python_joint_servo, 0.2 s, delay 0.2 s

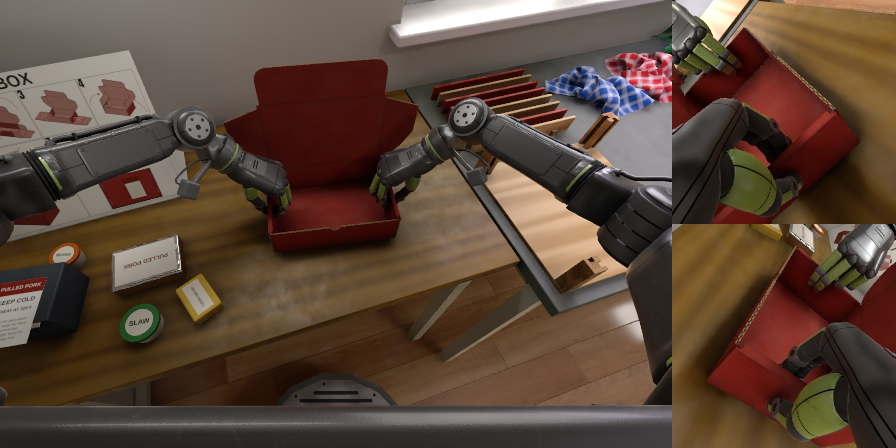R joints 62 33 -74 68 111 -67 -77, 508 -113 849, -2 11 -99, -14 98 11, 3, tips 15 36 123, 22 54 124, 7 54 123, -10 43 57, -22 41 51. L joints 71 41 -90 82 111 -55 -66, 482 131 854, 0 0 -100, 6 100 0, 5, tips 15 -34 124, 23 -56 124, 7 -52 125, -10 -43 56, -22 -42 51. Torso joints 452. Base. Head 0 57. Camera 93 0 1407, 54 0 -84, 0 -100 0
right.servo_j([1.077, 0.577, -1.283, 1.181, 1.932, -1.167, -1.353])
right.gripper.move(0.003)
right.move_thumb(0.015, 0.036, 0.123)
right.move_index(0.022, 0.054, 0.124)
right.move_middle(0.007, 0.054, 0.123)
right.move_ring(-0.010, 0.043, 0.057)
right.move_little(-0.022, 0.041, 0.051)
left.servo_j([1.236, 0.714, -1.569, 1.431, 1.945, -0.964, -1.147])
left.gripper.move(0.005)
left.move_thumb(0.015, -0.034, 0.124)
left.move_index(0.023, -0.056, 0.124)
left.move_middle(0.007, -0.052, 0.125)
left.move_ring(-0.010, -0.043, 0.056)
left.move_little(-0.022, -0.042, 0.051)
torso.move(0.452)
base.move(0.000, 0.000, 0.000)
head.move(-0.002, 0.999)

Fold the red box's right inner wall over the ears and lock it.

right.servo_j([1.088, 0.542, -1.334, 1.171, 1.845, -1.150, -1.295])
right.gripper.move(0.000)
right.move_thumb(0.021, 0.072, 0.102)
right.move_index(0.019, 0.035, 0.115)
right.move_middle(0.005, 0.038, 0.114)
right.move_ring(-0.010, 0.044, 0.056)
left.servo_j([1.235, 0.707, -1.568, 1.418, 1.949, -0.968, -1.153])
left.gripper.move(0.000)
left.move_thumb(0.014, -0.048, 0.119)
left.move_index(0.023, -0.054, 0.122)
left.move_middle(0.006, -0.042, 0.120)
